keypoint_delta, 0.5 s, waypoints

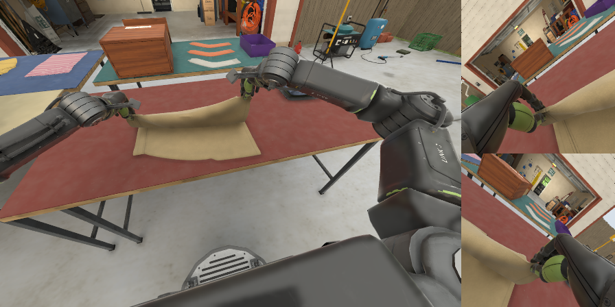R 53 291 519, -8 95 31, -24 -33 92, 0, tips 17 40 125, 22 54 127, 4 48 125, -12 47 122, -27 49 109. L -374 351 482, -10 92 38, 23 39 -89, 2, tips 15 -36 124, 22 -53 126, 9 -53 126, -12 -47 122, -28 -49 109. Base. Head -14 50. Camera 1244, 0 77 64, 100 0 0

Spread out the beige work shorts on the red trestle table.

R504520483t505543473i495470485m502488493l499500500 L502513488499495511501498503t506456474i496529485m496514493r500500500l501499500 B500500500 E499500
